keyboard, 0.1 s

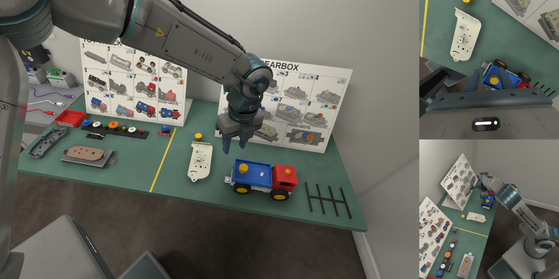R 91 416 344, 0 100 0, 91 0 40, 43. Camera 550, 3 75 66, 100 -5 0

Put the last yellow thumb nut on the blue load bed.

> a4 r1 w6 q7
